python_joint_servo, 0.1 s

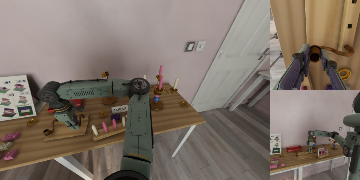R joints 24 101 -83 112 101 -92 2, 614 250 87, 4 0 -100, 100 -5 4, 23. Torso joints 575. Base. Camera 241 -19 560, 78 -18 -59, -22 -98 0
arm.servo_j([0.412, 1.771, -1.444, 1.946, 1.760, -1.609, 0.030])
arm.gripper.move(0.023)
torso.move(0.575)
base.move(0.000, 0.000, 0.000)

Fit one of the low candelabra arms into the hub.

arm.servo_j([0.413, 1.833, -1.365, 1.908, 1.845, -1.665, -0.021])
arm.gripper.move(0.014)
